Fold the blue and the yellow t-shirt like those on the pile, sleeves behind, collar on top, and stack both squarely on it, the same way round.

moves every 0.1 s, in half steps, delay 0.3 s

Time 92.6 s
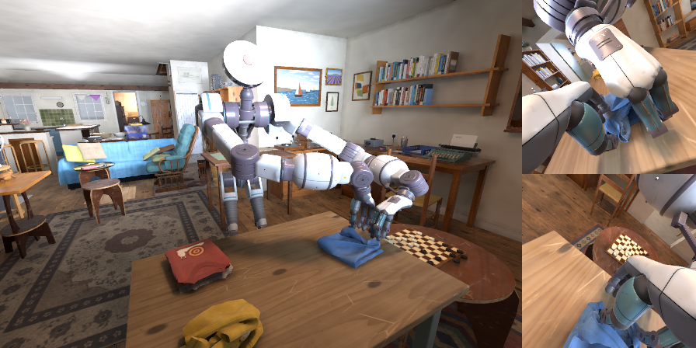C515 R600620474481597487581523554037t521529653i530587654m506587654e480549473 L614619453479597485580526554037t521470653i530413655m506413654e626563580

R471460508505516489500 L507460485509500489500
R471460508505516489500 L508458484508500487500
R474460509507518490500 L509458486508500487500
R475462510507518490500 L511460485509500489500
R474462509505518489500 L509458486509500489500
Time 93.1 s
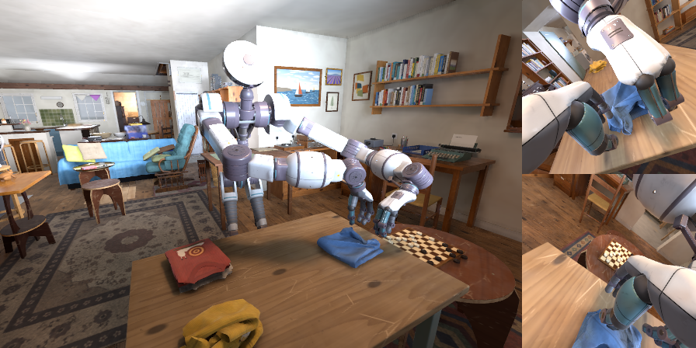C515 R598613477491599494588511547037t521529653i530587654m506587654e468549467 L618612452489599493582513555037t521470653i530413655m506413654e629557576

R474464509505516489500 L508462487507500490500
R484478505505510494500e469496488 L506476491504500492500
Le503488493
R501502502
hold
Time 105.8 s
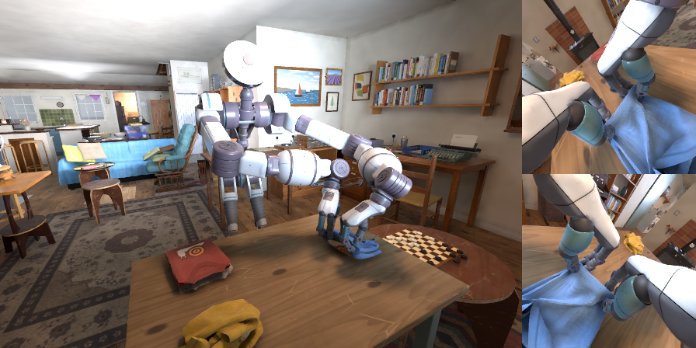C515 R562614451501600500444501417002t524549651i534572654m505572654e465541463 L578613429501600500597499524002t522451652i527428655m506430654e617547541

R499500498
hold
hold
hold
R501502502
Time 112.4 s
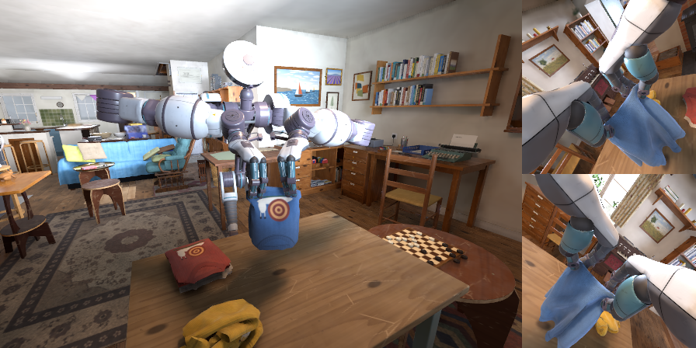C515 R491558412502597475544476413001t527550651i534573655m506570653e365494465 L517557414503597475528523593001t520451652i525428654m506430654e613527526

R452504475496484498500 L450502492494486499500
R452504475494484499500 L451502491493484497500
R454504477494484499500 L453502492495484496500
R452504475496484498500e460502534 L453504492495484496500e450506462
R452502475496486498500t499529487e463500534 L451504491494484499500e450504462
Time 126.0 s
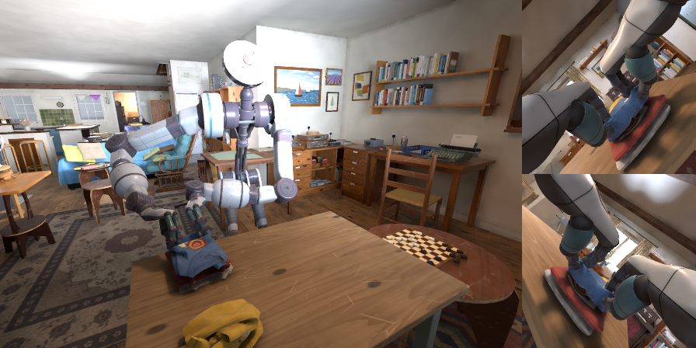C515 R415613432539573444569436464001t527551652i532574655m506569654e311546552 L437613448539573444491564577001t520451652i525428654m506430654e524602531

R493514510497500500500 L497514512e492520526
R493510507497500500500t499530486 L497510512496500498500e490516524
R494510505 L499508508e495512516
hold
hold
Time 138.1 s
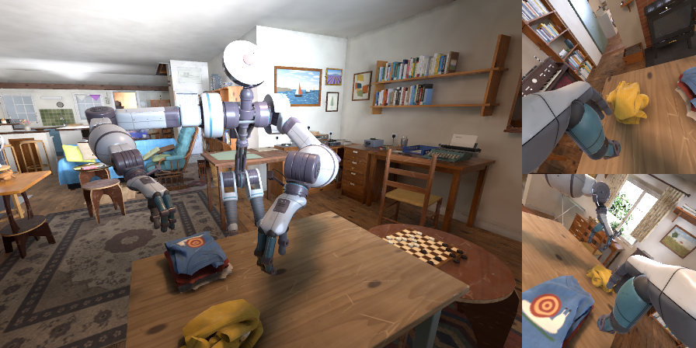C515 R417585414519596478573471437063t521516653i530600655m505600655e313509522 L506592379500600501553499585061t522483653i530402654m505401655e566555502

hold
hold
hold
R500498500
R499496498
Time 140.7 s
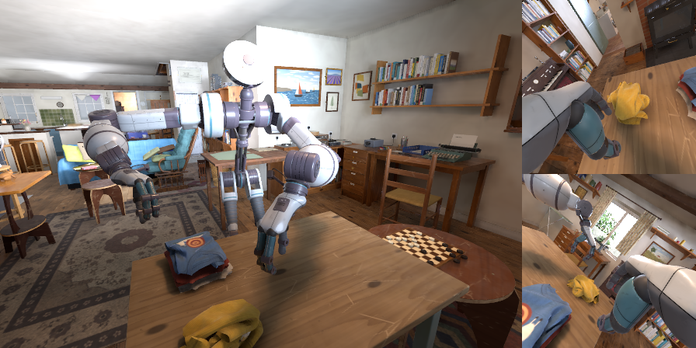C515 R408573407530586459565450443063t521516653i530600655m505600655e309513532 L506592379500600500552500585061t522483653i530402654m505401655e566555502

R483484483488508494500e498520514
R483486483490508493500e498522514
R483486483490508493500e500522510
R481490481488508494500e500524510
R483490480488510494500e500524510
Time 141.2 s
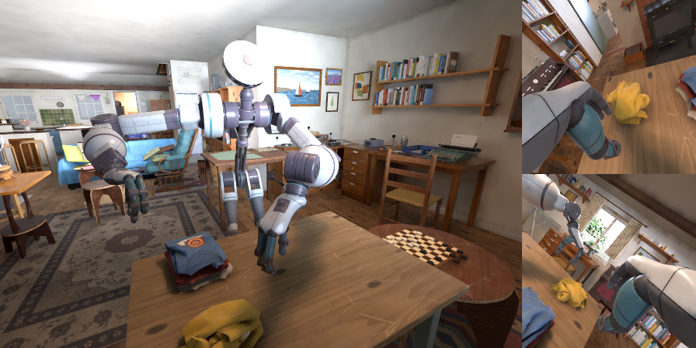C515 R404568402533580449558441444063t521516653i530600655m505600655e309518535 L506592379500600500552500585061t522483653i530402654m505401655e566555502

R482492479490510493500e504530505
R485492479491510494500
R485496479491512494500
R486498478491512494500
R489500478492512496500
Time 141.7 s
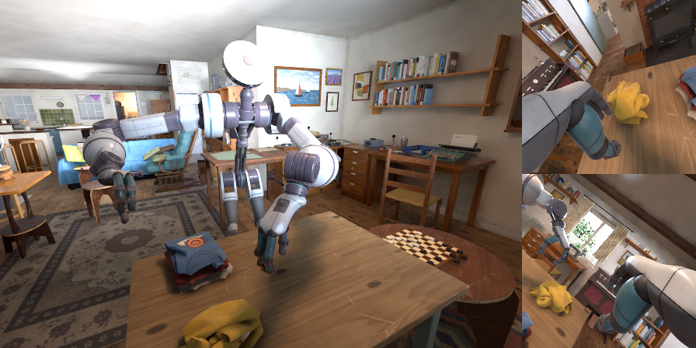C515 R399566396533573440550432446063t521516653i530600655m505600655e309525537 L506592379500600500552500585061t522483653i530402654m505401655e566555502

R491500477492512496500
R492504479495512496500e510540497
R496508478495512496500e512544496
R498510477495512496500e513538491
R502512476496510498500e513536488
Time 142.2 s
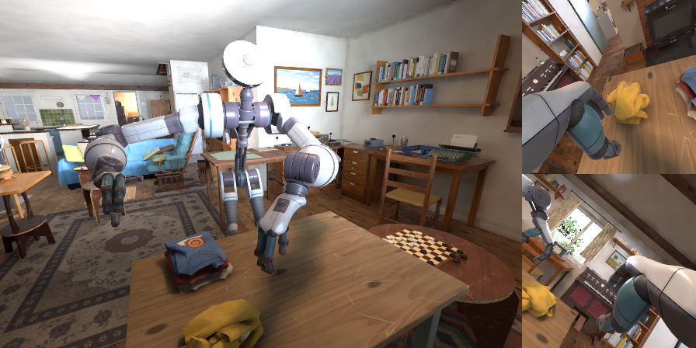C515 R396565390529567432542427446063t521516653i530600655m505600655e310532537 L506592379500600500552500585061t522483653i530402654m505401655e566555502

R506514478499510498500e515536487
R511514477502510499500e517534483
R516516478502508499500e519534479
R519518479503508500500e519532479
R522520479504508502500e520530476
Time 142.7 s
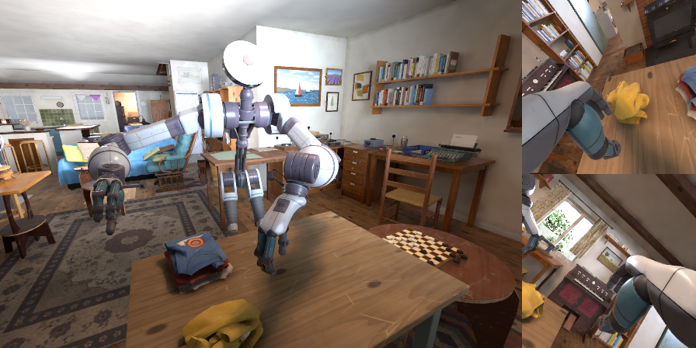C515 R396568384524564427534424444063t521516653i530600655m505600655e314542534 L506592379500600500552500585061t522483653i530402654m505401655e566555502

R529518479504506502500e522528472
R535520480504504502500e523528471
R539518482505502504500e525526470
R543518484508500504500e525522470
R545520484508498504500e525520467
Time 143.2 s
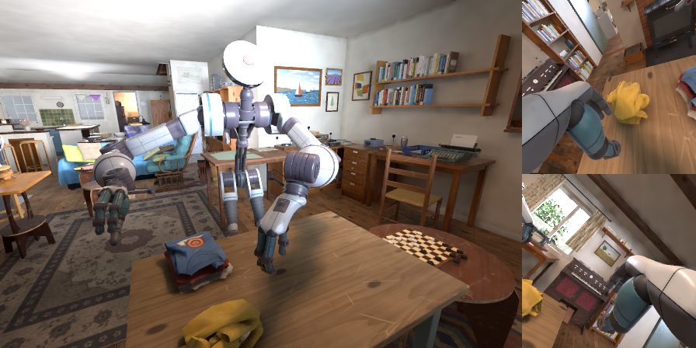C515 R401573378519567428530426439063t521516653i530600655m505600655e319550528 L506592379500600500552500585061t522483653i530402654m505401655e566555502

R548516485508498504500e526516464
R552518487509498506500e526516464
R553512488507496507500e526512461
R556514492509494509500e526508461
R554512493510494507500e526504461
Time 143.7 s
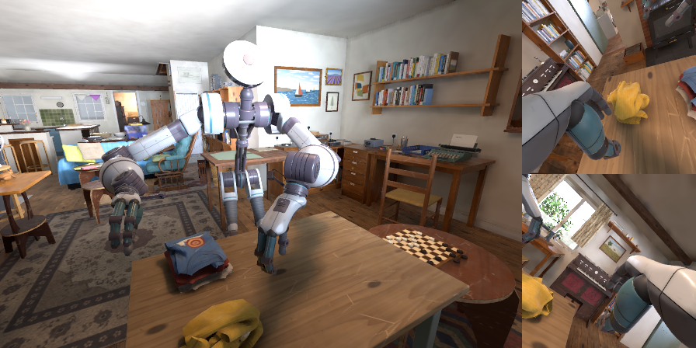C515 R414579373516573433533432434063t521516653i530600655m505600655e328557517 L506592379500600500552500585061t522483653i530402654m505401655e566555502

R551510492512494506500e525498462
R547514493512494506500e525496462
R543512494513494508500e523494464
R536512496516494508500e520490463
R532510497517494507500
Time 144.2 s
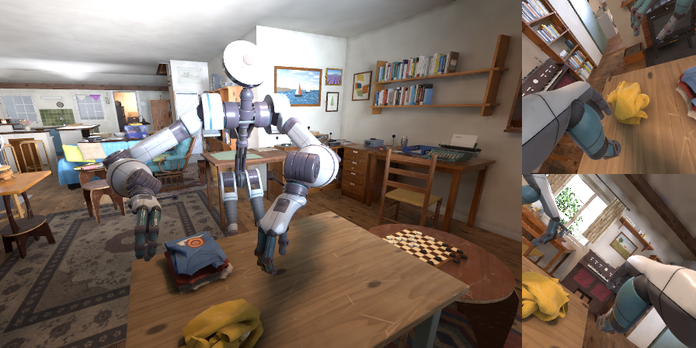C515 R429583371514580441541441430063t521516653i530600655m505600655e335558507 L506592379500600500552500585061t522483653i530402654m505401655e566555502

R529510499517494507500
R523510501517494507500
R520512503519496506500
R518510504519496506500
R515508507519494506500e513476473
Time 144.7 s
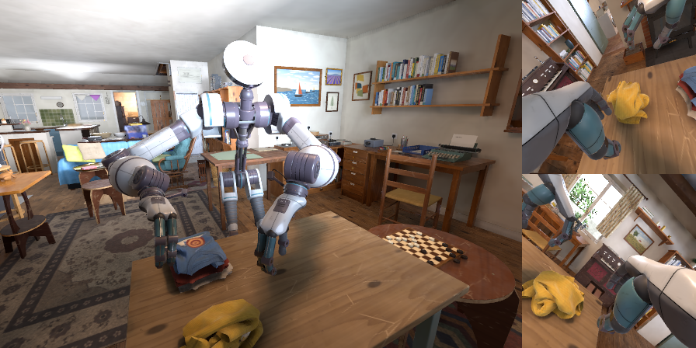C515 R437586371511587453548454426063t521516653i530600655m505600655e339555499 L506592379500600500552500585061t522483653i530402654m505401655e566555502

R513506508519494506500e508472474
R511502509519494506500e510474476
R510504510517494507500e509480479
R509498509516492505500e509478481
R509502513515492504500e507480483
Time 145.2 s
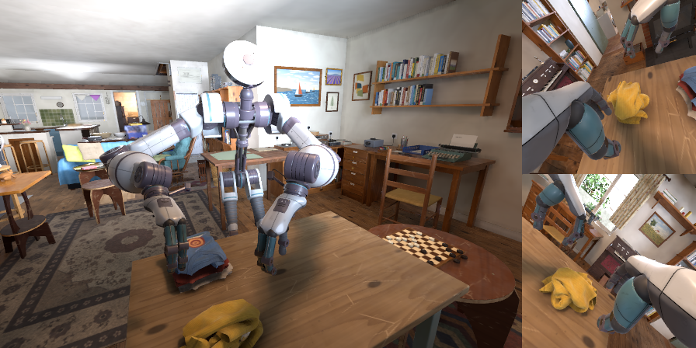C515 R442589374507595470555472421063t521516653i530600655m505600655e343549491 L506592379500600500552500585061t522483653i530402654m505401655e566555502

R508498511515494504500e507478483
R507498513514494505500e508484484
R507494510512494503500e508484487
R507496513512494503500e506484488
R505494511511494502500e506484488
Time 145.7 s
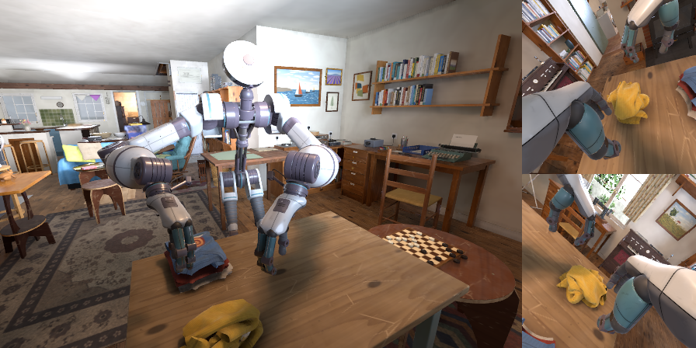C515 R444589377503599485561486422063t521516653i530600655m505600655e345544486 L506592379500600500552500585061t522483653i530402654m505401655e566555502

R504496509510494503500e505488489
R503496508508494501500e505486489
R503494508508494501500
R503494508506496501500
R503496508506496501500
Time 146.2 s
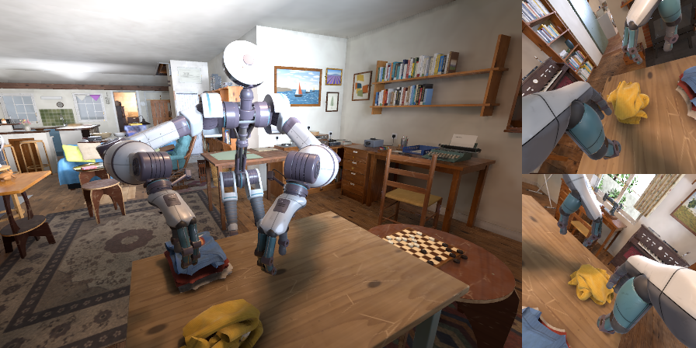C515 R446588381501600494566495425063t521516653i530600655m505600655e347540483 L506592379500600500552500585061t522483653i530402654m505401655e566555502

R502496506
R502496503503498500500e503488493
hold
R500498500501500502500
hold
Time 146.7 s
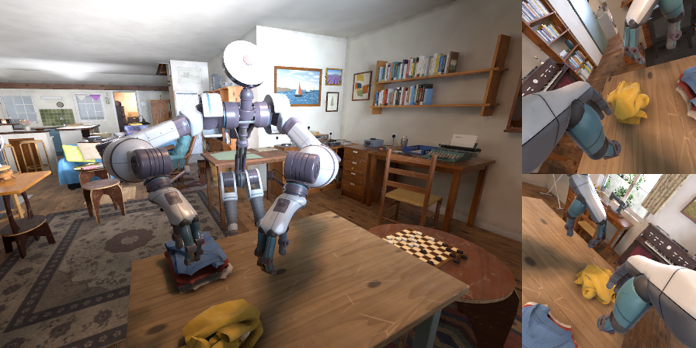C515 R446587382501600499568499427063t521516653i530600655m505600655e348539482 L506592379500600500552500585061t522483653i530402654m505401655e566555502

hold
hold
R512490476497488500500 L522478516497500502500
R526482451493476500500t501498500i500501500 L543456533494500505500
R537476441490472500500 L558446539492500506500
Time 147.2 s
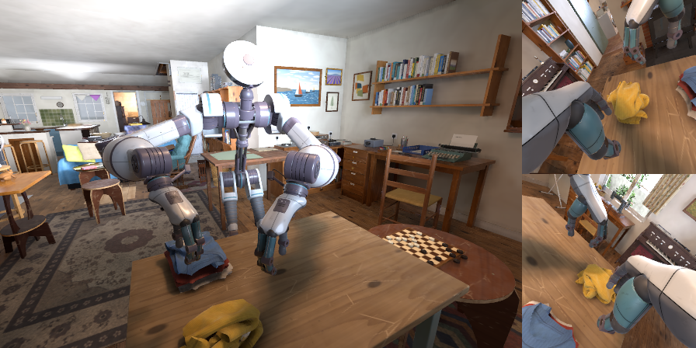C515 R446587383500600500569500427063t521516653i530600655m505600655e348538482 L506592379500600500552500585061t522483653i530402654m505401655e566555502

R535478443490472500500m500501500 L557448541492500506500
R532476442490472500500t500499500i500501500 L553448538492500506500
R529476442490472500500t500499500i500502500m500502500 L548446539492500506500
R529476442488472501500 L551446540494500505500
R529478442490472503500t500499500 L554448540495500506500
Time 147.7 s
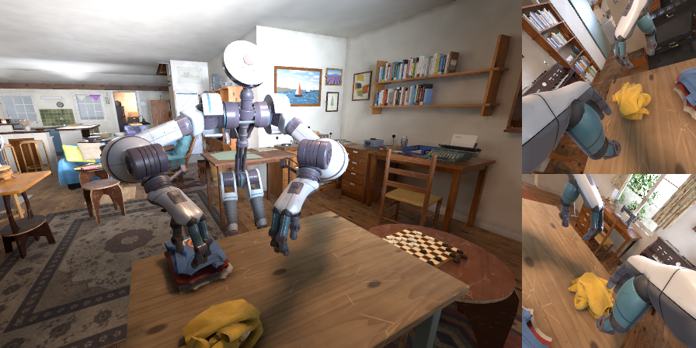C515 R454582370501600493583496444065t522515653i530601655m505601655e361539472 L517580387496600493552508585061t522483653i530402654m505401655e582557512

R532476442490472503500t500499500e572484460 L554448540495500506500e555492539
R532476442490472500500t500498500i500501500m500501500e575478460 L553448538492500506500
R529476442490472500500 L553446538492500506500
R529476442488472501500i500502500m500502500 L553448538494500505500
R531476440490472503500t500499500 L551448537494500505500
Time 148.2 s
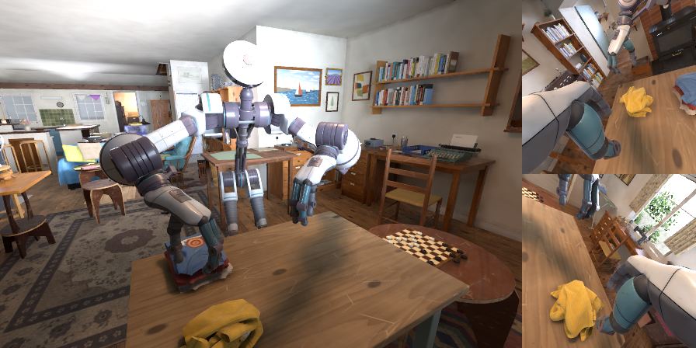C515 R462575354503599485595492469068t521514653i530602655m505602655e380536462 L530566398492599486552517584061t522483653i530402654m505401655e597557523

R529478444490474503500 L547452535495500506500
R520486466494484502500 L531472522496500505500
R506496488497494502500 L511490509
hold
hold
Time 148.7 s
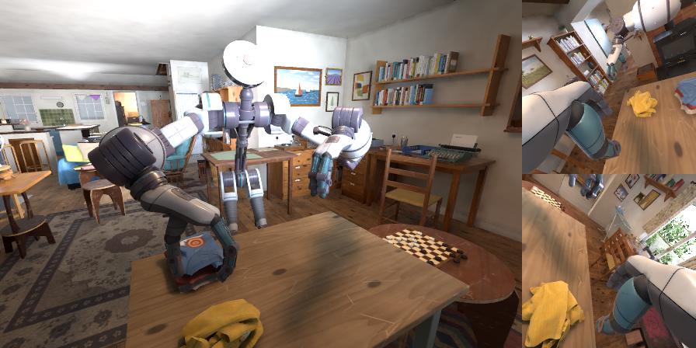C515 R470570339509597478599490494072t521512653i530604655m505604655e405527453 L544552407487597478550525583061t522483653i530402654m505401655e607555533

hold
hold
L504500499
R503498500 L503500500
hold
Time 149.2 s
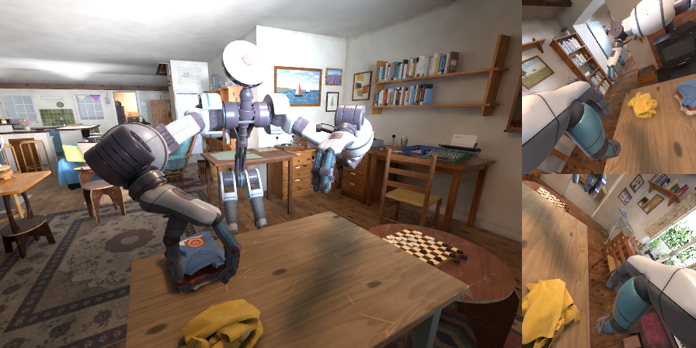C515 R470570338508597478599491495072t521512653i530604655m505604655e405527453 L543552407487597478550525583061t522483653i530402654m505401655e607555533

hold
hold
hold
R500506500 L500506500
R500522500e502534499 L500520500e496526498
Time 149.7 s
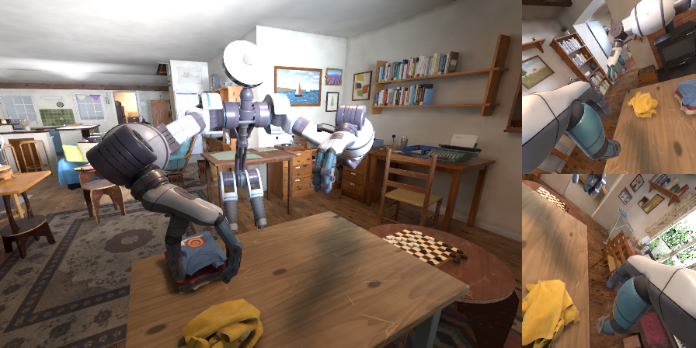C515 R471569339508597477599491495072t521512653i530604655m505604655e406527453 L544552408487597478550525583061t522483653i530402654m505401655e607555533

R501540502e503564498 L500538500e493550493
R500558503503500500500e503582498 L500552500503500500500e491566491
R500552497e505578496 L500550497e491564491
R500550500e506574498 L499550498e493564493
R500542500e503566498 L500544500e495556494
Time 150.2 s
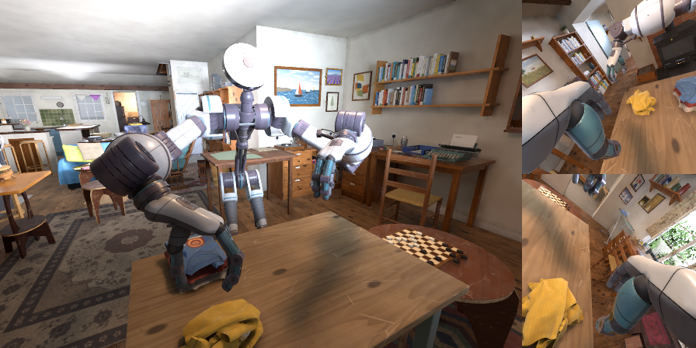C515 R471577339508597478599491495072t521512653i530604655m505604655e406538453 L544559408486597479550525583061t522483653i530402654m505401655e606565532

R501536502e502558496 L500536500e498550494
R501538502e503558498 L500536500e498548494
R502536499e502554496 L500536500e498548494
R500538497e502554496 L500538500e498550494
R499538498e503558498 L500540500e498552494
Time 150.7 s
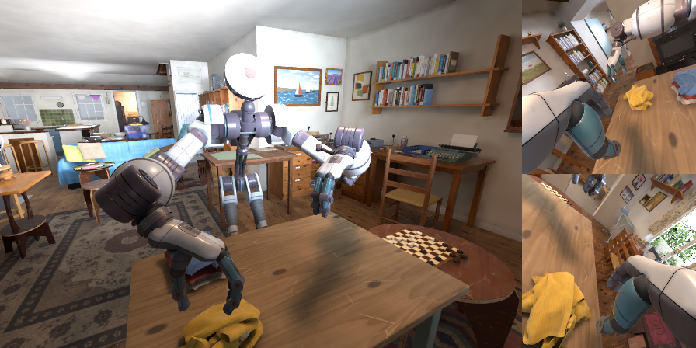C515 R471589339508597478599491495072t521512653i530604655m505604655e407556452 L544571408486597479550525583061t522483653i530402654m505401655e605580531

R500540500e504560499 L500540500e496552495
R500538500e504558499 L500540500e496550495
R500538500e506558498 L500540500e496550495
R502530499498500501500e506556498 L500534500499500498500e497548492
R502520499e508544497 L500520500e497538492
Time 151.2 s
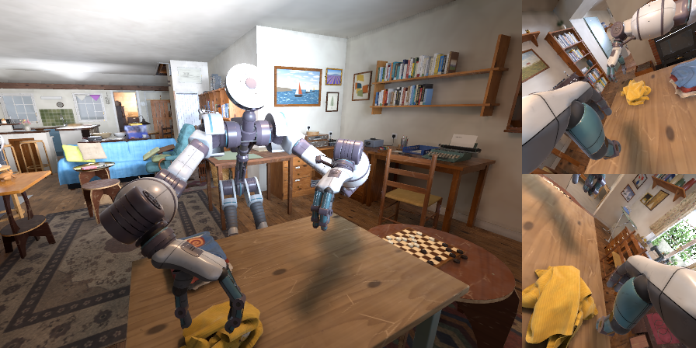C515 R471599339508597478599491495072t521512653i530604655m505604655e408568452 L544581408486597479550525583061t522483653i530402654m505401655e604591529

R502504499499500498500e509524499
R502496499499500498500
hold
L500504500
hold
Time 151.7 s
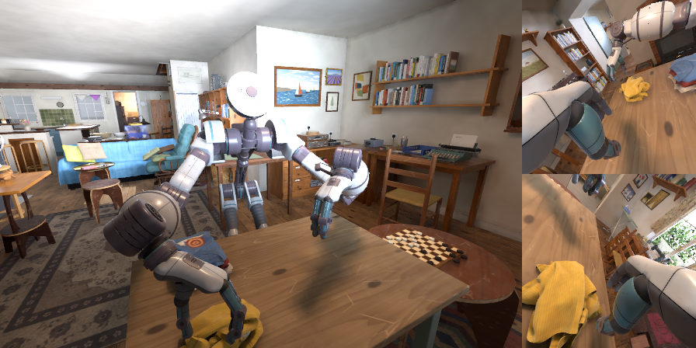C515 R471604338509597477599490495072t521512653i530604655m505604655e410580451 L544586407487597478550525583061t522483653i530402654m505401655e603601528

R500504500
R506512495497498502500
R515522487494496505500
R520528480493494507500
R520530480491494509500
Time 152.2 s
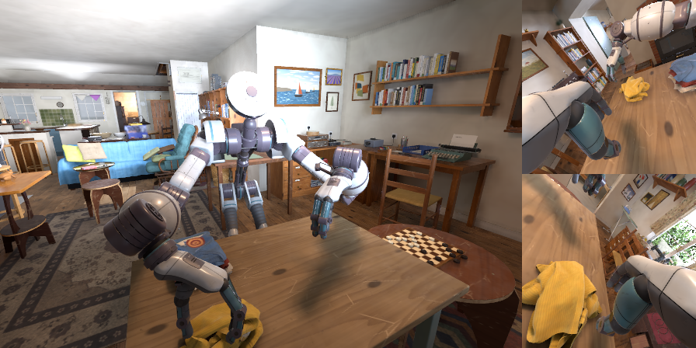C515 R471605338508597476599491496072t521512653i530604655m505604655e410581451 L544587407487597479550525583061t522483653i530402654m505401655e603601528

R521530482490494507500
R519528481490494507500
R519526481492494506500 L498500501
R520526483492494506500
R512528489
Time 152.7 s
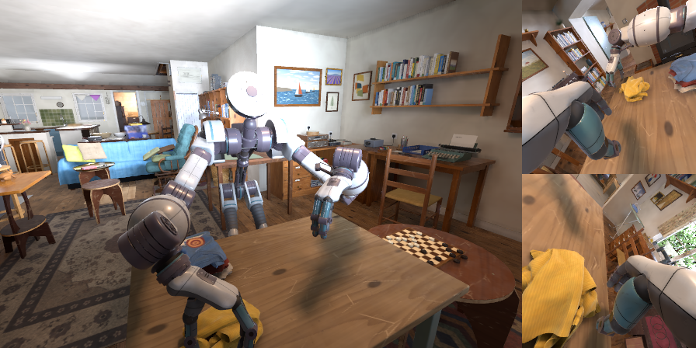C515 R476612333504595470600497501072t521512653i530604655m505604655e416579450 L544587407487597479550525583061t522483653i530402654m505401655e603601528

R504526495497500502500
R500524500
R500522500
R500522500
R500524500
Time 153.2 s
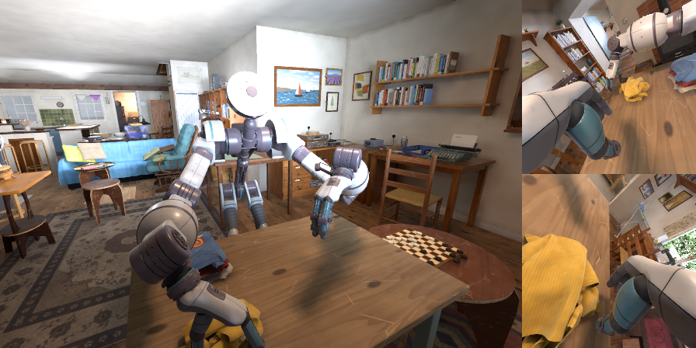C515 R479619330501594466600501504072t521512653i530604655m505604655e422577449 L544587408487597479550525583061t522483653i530402654m505401655e603601528

R500524500
R500522500
R500522500
R500522500
R500514500
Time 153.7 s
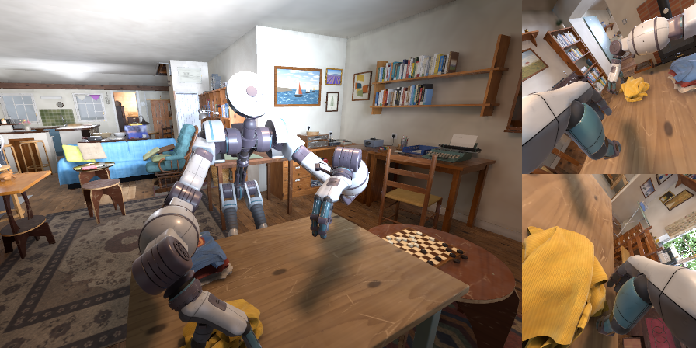C515 R479625330501594466600500504072t521512653i530604655m505604655e422580450 L544587408487597479550525583061t522483653i530402654m505401655e603601528

hold
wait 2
Rt500506500i500496500m501498500
Rt501514499i500491500m501495499
Rt501522498i500485499m500492499
Rt501522497i500484499m500491499
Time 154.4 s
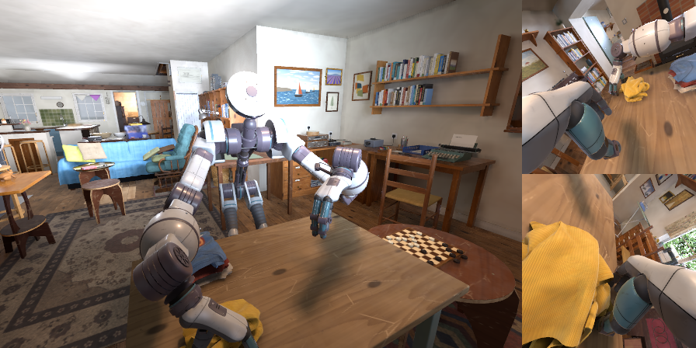C515 R479628330501594466600500504071t521512653i530604655m505604655e423581450 L544587408487597479550525583061t522483653i530402654m505401655e603601528

Rt499492500i500502500m500500501
Ri500509501
Ri500512501
Ri501510501
Ri501507500
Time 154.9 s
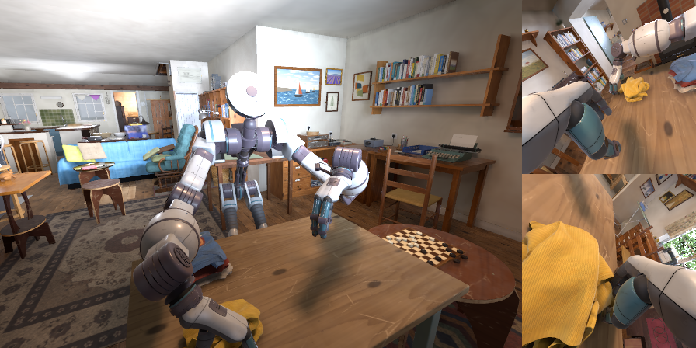C515 R479628330501594466600500504046t522528652i529592654m506597654e423581450 L544587408487597479550525583061t522483653i530402654m505401655e603601528

hold
R500506500
Rt500502501i500498500m500498500
Rt500504500i500499500
Rt501512499i500493500m500496499
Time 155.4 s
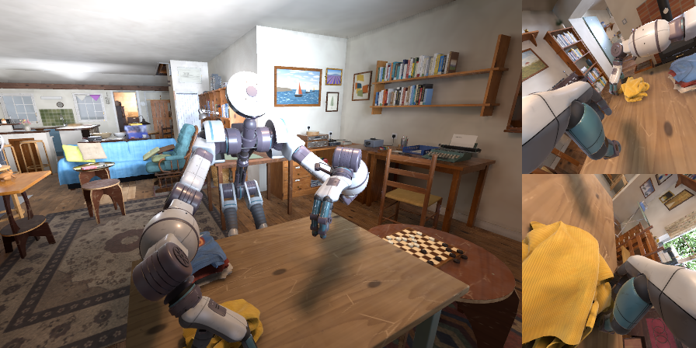C515 R479628330501594466600500504064t521516653i530602655m506599655e423581450 L544587408487597479550525583061t522483653i530402654m505401655e603601528

Rt502521497i500487499m500494498
Rt502523496i500484498m500492498
Rt502522495i500482497m500490498
Rt499488502i501501501m500500501
Rt498482504i501507502
Ri501511503m500504502
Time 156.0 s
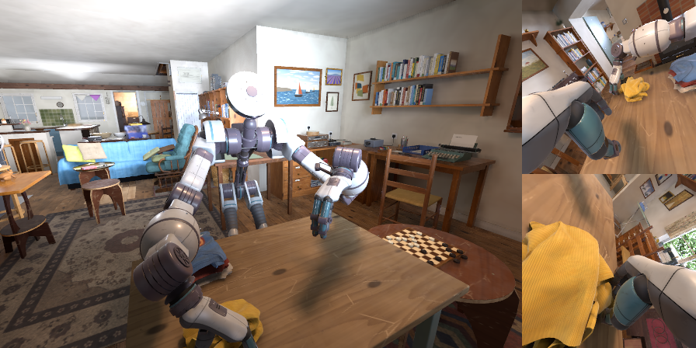C515 R479628330501594466600500504031t523539650i529589653m506591653e423581450 L544587408487597479550525583061t522483653i530402654m505401655e603601528

Ri501509502
Ri501508501
hold
Ri500507501
hold
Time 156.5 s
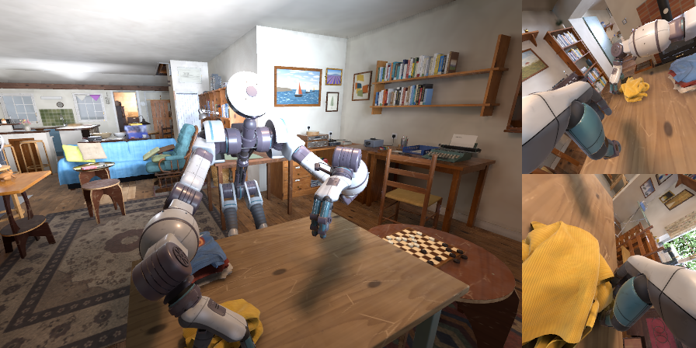C515 R479628330501594466600500504046t521524653i530590655m506592654e423581450 L544587408487597479550525583061t522483653i530402654m505401655e603601528

Rt500502500i500501500
Rt501506499i500496499m500498500
Rt501514498i500490498m500496499
Rt502524495i500483497m500492498
Rt503533490i500476495m500488497
Rt502524492
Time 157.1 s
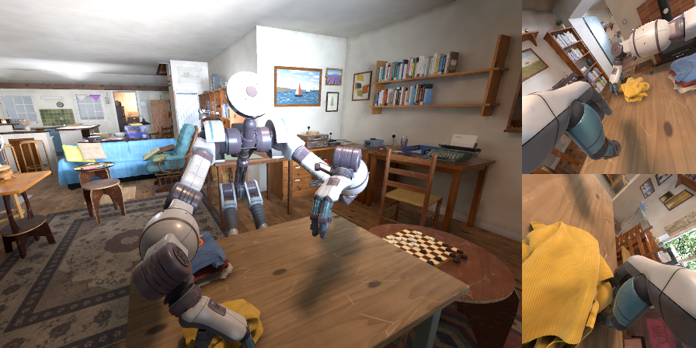C515 R479628330502594466600500504044t522527653i530593655m506591654e423581450 L544587408487597479550525583061t522483653i530402654m505401655e603601528

Rt500509497i500492498m500493499
Rt500497502i500498500m500498501
Rt499492504i500501501m500501502
Rt499490505i500503502
Rt499493503i500502502m500500501
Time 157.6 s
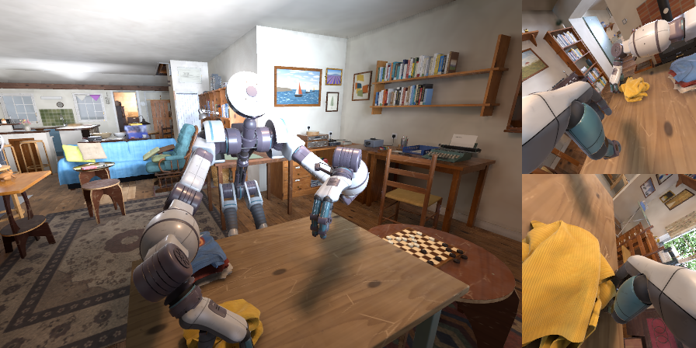C515 R479628330501594466600500504003t523553647i530575652m506578652e423581450 L544587408487597479550525583061t522483653i530402654m505401655e603601528

hold
Rt500503499i500499500m500497500
Rt501504499i500498500m500497500
Rt501510497i500494498m500495499
Rt502519493i500488496m500493497
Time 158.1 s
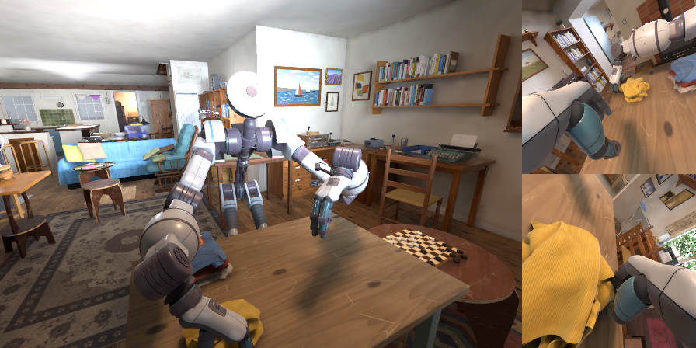C515 R479628330501594466600500504012t522544652i530575653m506578654e423581450 L544587408487597479550525583061t522483653i530402654m505401655e603601528

Rt503525490i500483494m500491497
Rt503523490i500483494m500492497
hold
Rt504522490i499481492m500495498
hold
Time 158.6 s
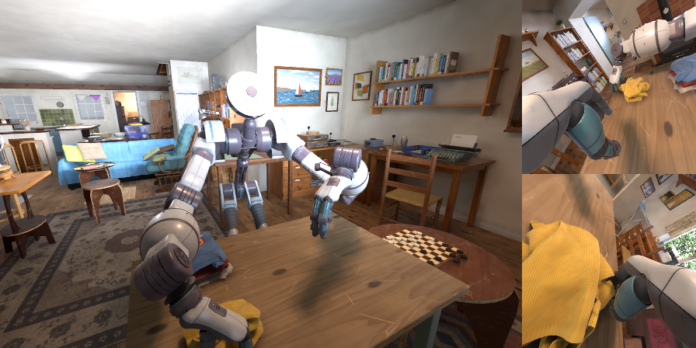C515 R479628330501594466600500504000t521554649i530572653m506570651e423581450 L544587408487597479550525583061t522483653i530402654m505401655e603601528

Rt504522490i498480492m501494498
Rt504522490
hold
Rt505523490i499479492m500494498
Rm500493498
Rt505524489i500479491
Rt505525489i500478491m501493497
Rm501492497
hold
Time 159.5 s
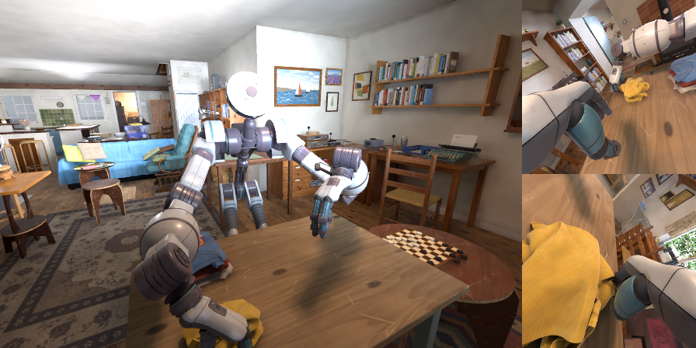C515 R479628330501594466600500504000t521554650i530571654m506568652e423581450 L544587408487597479550525583061t522483653i530402654m505401655e603601528

Rt505526488
R501498502502502499500i499477490
R502480506499508496500
R500462510498512494500t504524489i499478491
R499454513500512493500t503518492i498482493m500494497
R501454512499512491500i498483493
R501458512499512491500t503515494i498485494m500495498
